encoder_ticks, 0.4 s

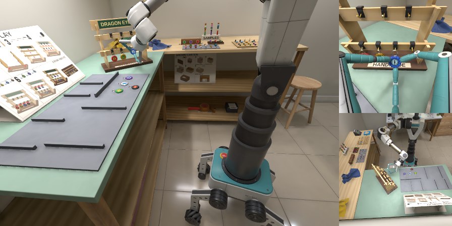R joints 105 27 -118 98 -141 91 60, 713 -229 907, 69 -54 -48, -73 -52 -46, 28, tips 0 -20 166, 17 10 167, -18 11 167. Torso joints 303. Base. Camera 145 608 1143, 31 -75 -58, -93 -35 -5
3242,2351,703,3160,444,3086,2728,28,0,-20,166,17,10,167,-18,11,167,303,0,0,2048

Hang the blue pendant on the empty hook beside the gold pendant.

3230,2348,692,3150,416,3078,2737,14,0,-9,160,4,2,160,-5,2,160,303,0,0,2048
